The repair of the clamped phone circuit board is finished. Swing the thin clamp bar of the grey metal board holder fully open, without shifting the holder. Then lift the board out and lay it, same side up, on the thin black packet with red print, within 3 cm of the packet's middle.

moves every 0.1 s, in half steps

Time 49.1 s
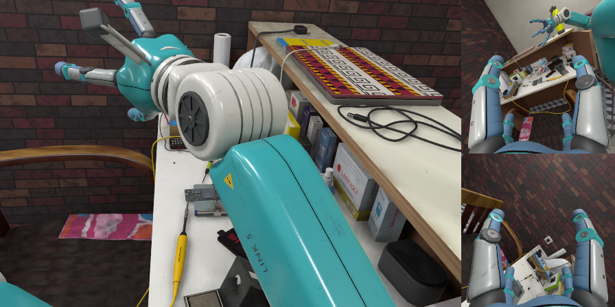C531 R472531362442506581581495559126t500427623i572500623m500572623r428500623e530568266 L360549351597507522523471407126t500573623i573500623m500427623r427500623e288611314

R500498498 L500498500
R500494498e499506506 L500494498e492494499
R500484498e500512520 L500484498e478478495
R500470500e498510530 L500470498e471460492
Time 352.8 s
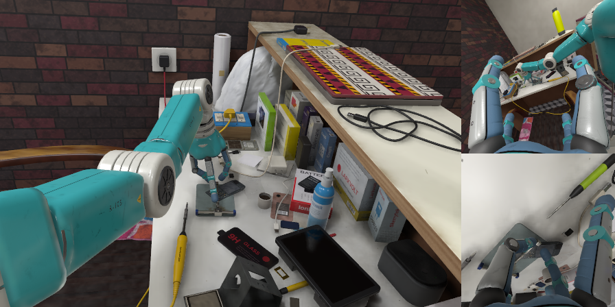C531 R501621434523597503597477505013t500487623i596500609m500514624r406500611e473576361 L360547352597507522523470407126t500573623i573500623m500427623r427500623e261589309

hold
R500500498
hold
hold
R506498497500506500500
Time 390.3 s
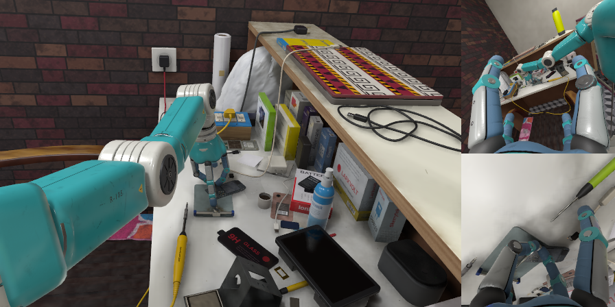C531 R500625434521598500598479501001t500494622i579500620m500508623r419500619e473572363 L360547352597507522523470407126t500573623i573500623m500427623r427500623e261589309

hold
hold
hold
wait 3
R500500498498500500500
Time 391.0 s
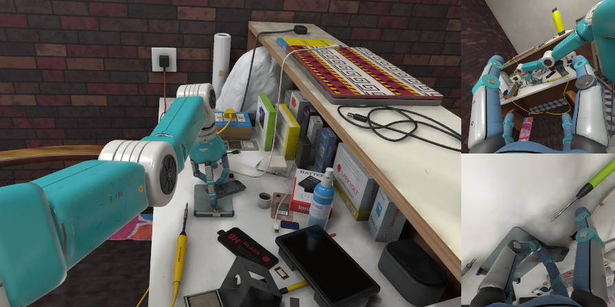C531 R500625434521598500598479501001t500494622i576500622m500508623r419500620e473572363 L360547352597507522523470407126t500573623i573500623m500427623r427500623e261589309

R498500498496502498500
R498500498494502497500
hold
R498500500498498498500
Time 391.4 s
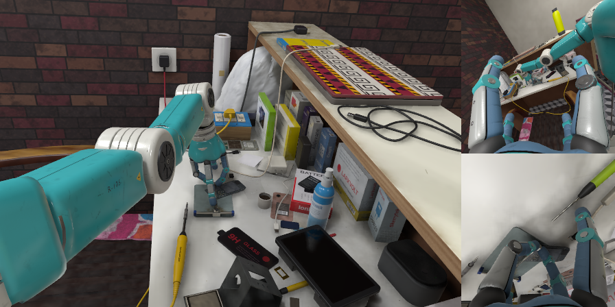C531 R500625434522598497598478501001t500494622i576500622m500508623r420500620e473568364 L360547352597507522523470407126t500573623i573500623m500427623r427500623e261589309

R496500498499498496500
R496500498500498496500
R496502500500498496500t500523482m500463464r501500500
R496502500501496490500
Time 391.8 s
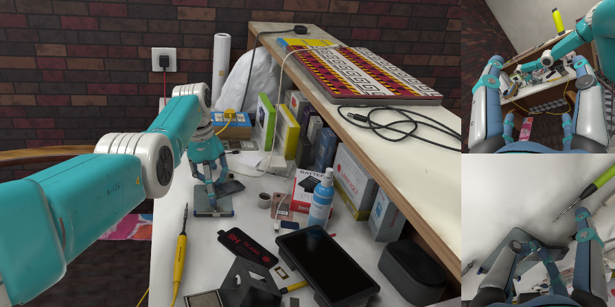C531 R500625433525597497597475502001t500494621i576500622m500508623r421500620e472570364 L360547351597507522523470407126t500573623i573500623m500427623r427500623e261589309

R496504500500496486500
R496504500500498484500m500463463r503500501
R496506500502498484500
R496506498502498482500t500522484
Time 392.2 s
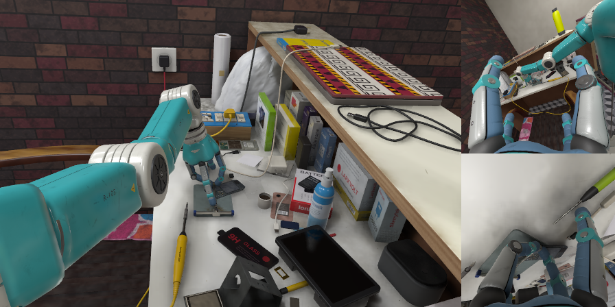C531 R499625434536593499593464504001t500495620i576500622m500509623r423500621e470575363 L360547351597507522523470407126t500573623i573500623m500427623r427500623e261589309

R496508498500498482500
R496508498500500482500t500520485m500461461r502500501
R498508498502500484500
R498510498502500484500t500518487m500460460
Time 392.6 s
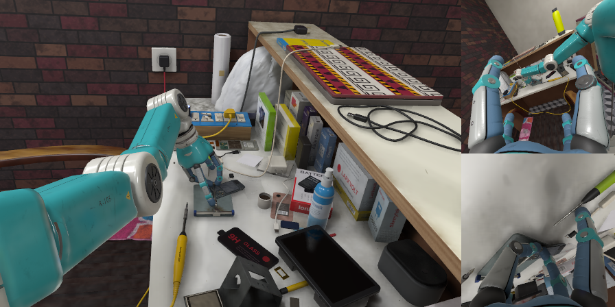C531 R499626434547588500588453504000t500497619i576500622m500511624r423500621e468579361 L360547351597507522523470407126t500573623i573500623m500427623r427500623e261589309

R498510498500500482500
R496510498500500482500t500516489m500459459
R496510498502500484500
hold
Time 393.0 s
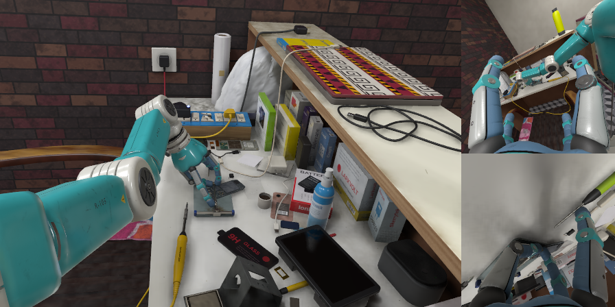C531 R499626434558581501581442503000t500499619i576500622m500512625r424500621e466581361 L360547351597507522523471407126t500573623i573500623m500427623r427500623e261589309

Rt500514491m500458457
hold
R500508496500500500500
hold
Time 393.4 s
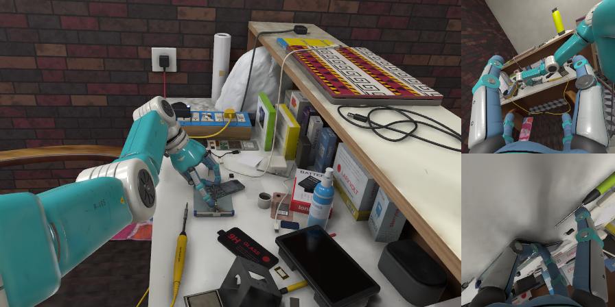C531 R499626434559581501581441503000t500499619i576500622m500512625r424500621e466581361 L360547351597507522523471407126t500573623i573500623m500427623r427500623e261589309

Rt500513491m500458455
hold
R500510496502500496500t500512492
R503512494507500493500
R503514494509500493500
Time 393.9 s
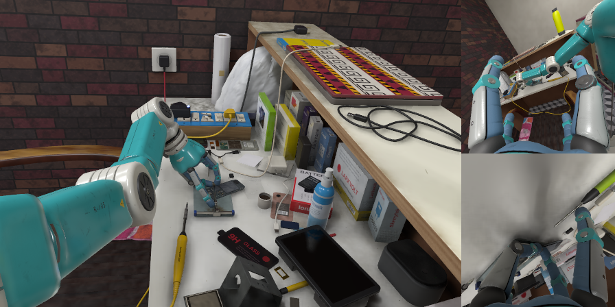C531 R499626434562579503579438502001t500498619i576500622m500512625r423500621e466583360 L360547351597507522523471407126t500573623i573500623m500427623r427500623e261589309

R503516494511502493500m500458454
R503520494513502494500
R503526492511500495500t500521482i501500499m500467470
R505530493515500496500t500522481m500466468
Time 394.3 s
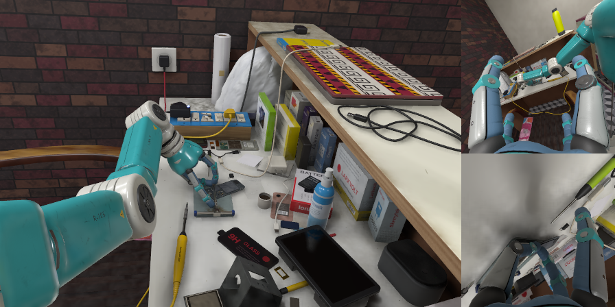C531 R499625433566575507575434498000t500496621i576500622m500507621r423500621e466586358 L360547351597507522523471407126t500573623i573500623m500427623r427500623e261589309

R505532491521500497500
R507538491525502497500i499500500
R507544491526502499500
R507546491
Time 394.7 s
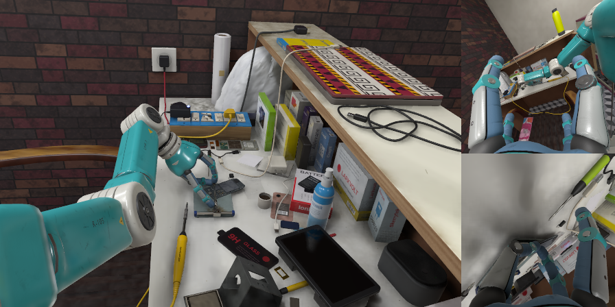C531 R499624433570571510571430494000t500496621i576500622m500506622r422500620e466589356 L360547351597507522523471407126t500573623i573500623m500427623r427500623e261589309

R507548491522500505500
hold
hold
R507546491525502497500
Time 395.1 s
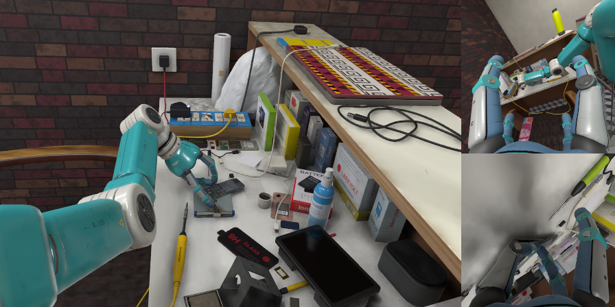C531 R499624433570571510571430495000t500496621i575500622m500506622r423500620e466589356 L360547351597507522523471407126t500573623i573500623m500427623r427500623e261589309

R507544493526504489500
R505542493526504485500
R505542495526504485500
R505540495528504485500
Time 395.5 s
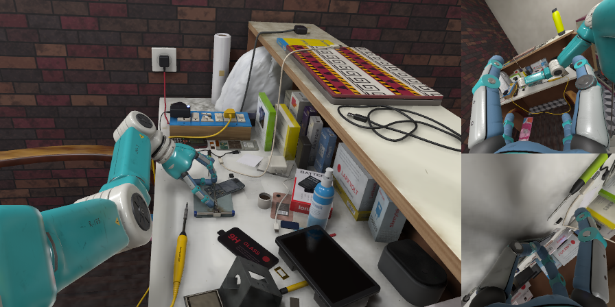C531 R499624433578561510562422492000t500496621i575500622m500506622r422500620e464590356 L360547351597507522523471407126t500573623i573500623m500427623r427500623e261589309

R505538495530504486500
R505536495530504486500
R504536497530504488500
R506534497529504492500
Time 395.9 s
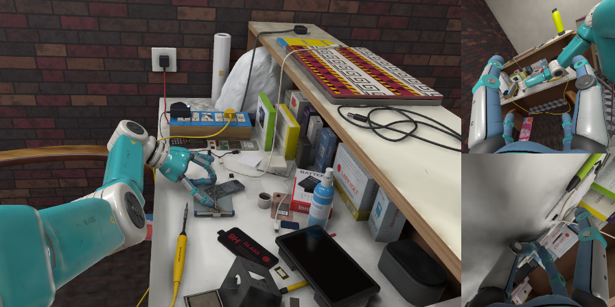C531 R498623433586550511552415487000t500496621i575500622m500506622r422500620e462590356 L360547351597507522523471407126t500573623i573500623m500427623r427500623e261589309

R506534497529502495500
R506536499529502497500
R506536499528502499500
R506536499530502500500
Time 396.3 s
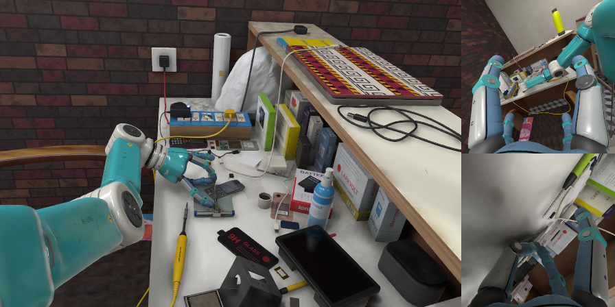C531 R499622433588547512548414484000t500496621i575500622m500506623r422500620e462590356 L360546351597507522523471407126t500573623i573500623m500427623r427500623e261589309

R504536500531502498500
R504536500531502498500
R504536500532502500500
R504534502534502500500
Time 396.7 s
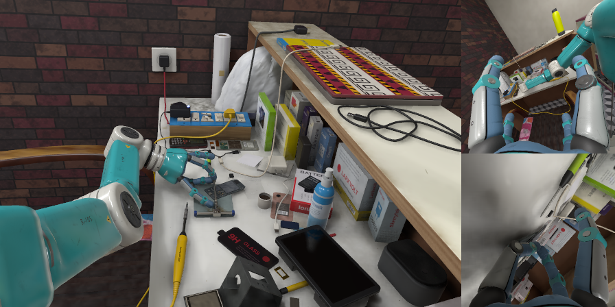C531 R499622433589543512545413481000t500496621i575500622m500506623r421500620e461590356 L360546351597507522523471407126t500573623i573500623m500427623r427500623e261589309

R504534502534502502500
R504536502534502502500
R504536502536502502500
R503536504536502502500
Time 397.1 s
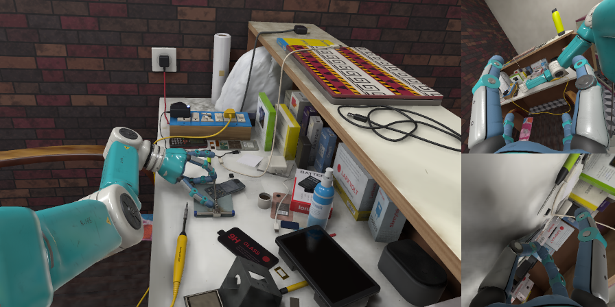C531 R499621433590541513543413478000t500496621i575500622m500506623r421500620e461591355 L360546351597507522523471407126t500573623i573500623m500427623r427500623e261589309

R503536504536504502500
hold
R503538504534502504500
hold
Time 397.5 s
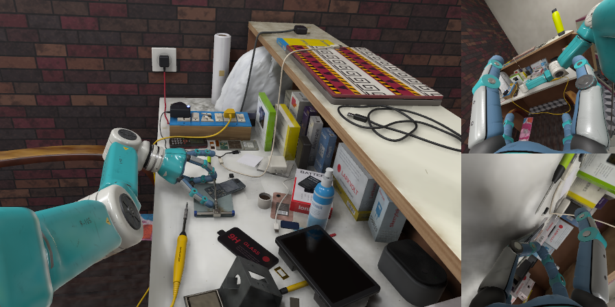C531 R499621433591539513541412476000t500496621i575500622m500506623r421500620e461591355 L360546350597507522523471407126t500573623i573500623m500427623r427500623e261589309

hold
R503536504535500506500
R503534504539500509500
R503534504541500509500
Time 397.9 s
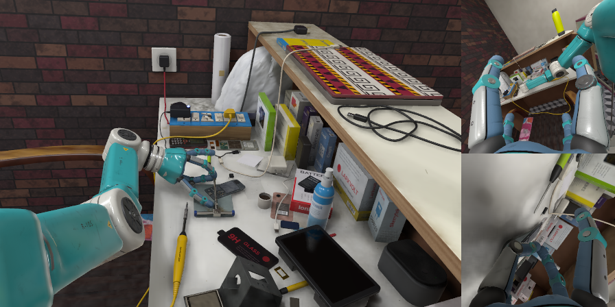C531 R499620433591540515542413473000t500496621i575500622m500506623r420500620e462592354 L360546350597507522523471407126t500573623i573500623m500427623r427500623e261589309

R501534504541500507500
R501534504539500509500
R501536504537500509500
R501536504537502509500
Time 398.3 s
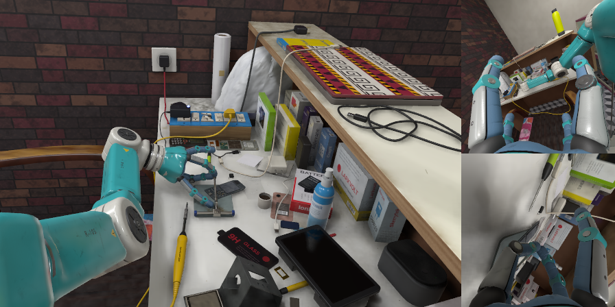C531 R499619432590540518543416468000t500496621i575500622m500506623r420500619e464595352 L360546350597507522523471407126t500573623i573500623m500427623r427500623e261589309

R502536502537502511500
R502536502537500511500
R502534502535500510500
R502534502535500512500
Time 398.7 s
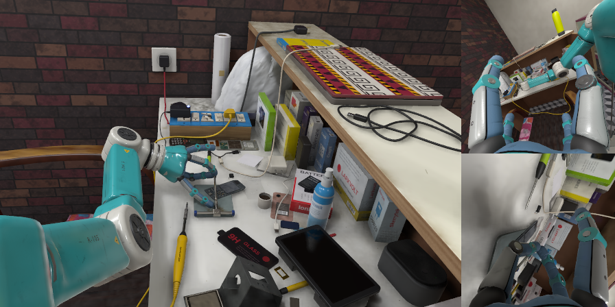C531 R499618432589541521546418464000t500496621i575500622m500506622r420500619e466597351 L360546350597507522523471407126t500573623i573500623m500427623r427500623e261589309

R502534500535500512500
R502534500535500510500
R502534500533502510500
R502532500533500510500
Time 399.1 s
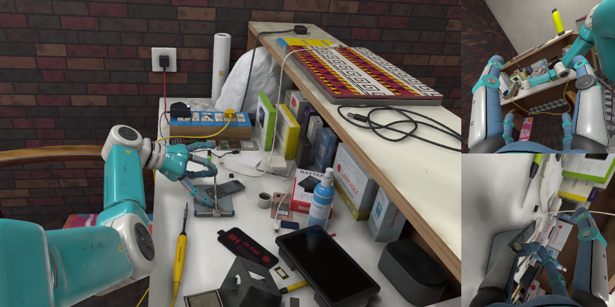C531 R499617432588542524548422460000t500496621i575500622m500506622r419500619e467599349 L360546350597507522523471407126t500573623i573500623m500427623r427500623e261589309

R502532500533500510500
R502532500531502510500
R502532500
R502532500527502507500
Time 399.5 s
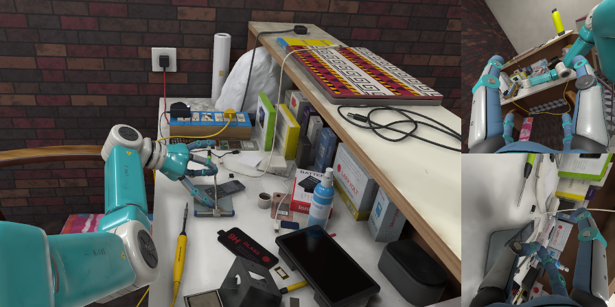C531 R499616431587542527550425457000t500496621i575500622m500506622r419500619e469600347 L360546351597507522523471407126t500573623i573500623m500427623r427500623e261589309

R502530500527500507500
R502528500525500509500
R502528500525502509500
hold
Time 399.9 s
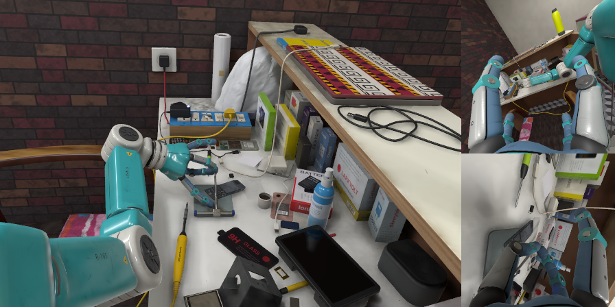C531 R499615431586542529552428454000t500496621i575500622m500506622r419500619e469601345 L360546351597507522523471407126t500573623i573500623m500427623r427500623e261589309

hold
hold
R502530500520500504500
R504526500
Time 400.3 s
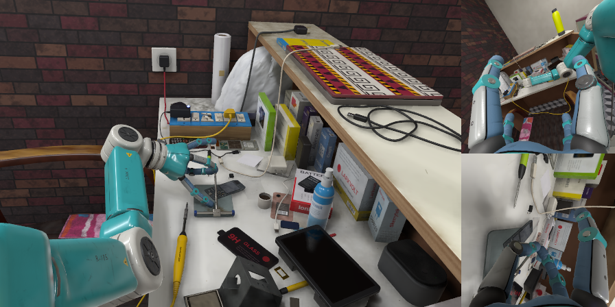C531 R499614431586542530552429452000t500496621i575500622m500506622r419500619e470602345 L360546351597507522523471407126t500573623i573500623m500427623r427500623e261589309

R504524500520500502500
R506522499520500502500
R506520499520500502500
R506518499
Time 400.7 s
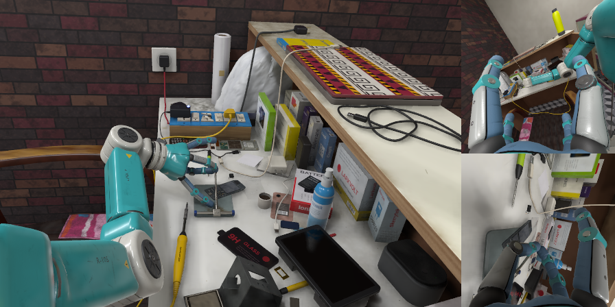C531 R499614430586541531551430450000t500496621i575500622m500506622r419500619e470602344 L360546351597507522523471407126t500573623i573500623m500427623r427500623e261589309

R508516499520498500500
R508512497520496498500
R508510497521496497500
R509506495519496496500
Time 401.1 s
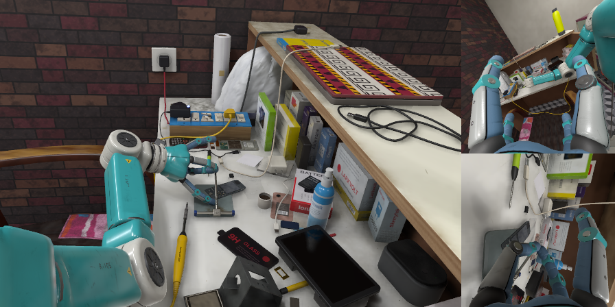C531 R500614430586537535551432447000t500496621i575500622m500506622r425500622e471604342 L360547351597507522523471407126t500573623i573500623m500427623r427500623e261589309

R509504495519498496500
R509504495517498496500
R507504495514498498500
R507502495514498498500
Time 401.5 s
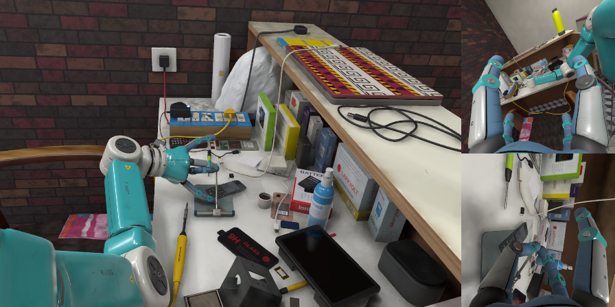C531 R500613430586532539551436443000t500496621i575500622m500506622r427500623e473606340 L360546351597507522523471407126t500573623i573500623m500427623r427500623e261589309

R507502495514498498500
R505502495512498498500
R503502494512498498500
R503502494514498498500
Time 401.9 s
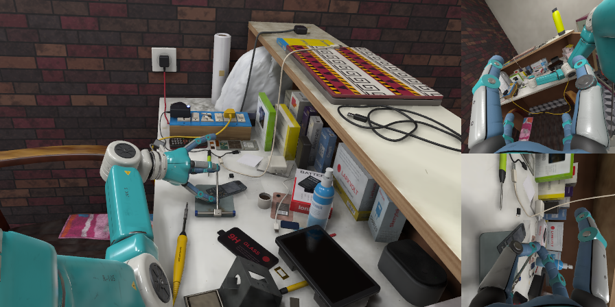C531 R500612429586528542550439439000t500496621i575500622m500506622r428500623e474607337 L360547351597507522523471407126t500573623i573500623m500427623r427500623e261589309

R503502494514498498500
R503502494512498498500
R502502496512498498500
R502500496512500498500
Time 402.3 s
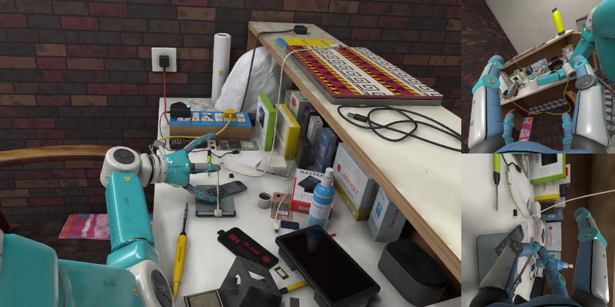C531 R501612428586523545550442435000t500496621i575500622m500506622r428500623e475609335 L360547351597507522523471407126t500573623i573500623m500427623r427500623e261589309

hold
hold
hold
R502506498502498498500
R502508498500498498500
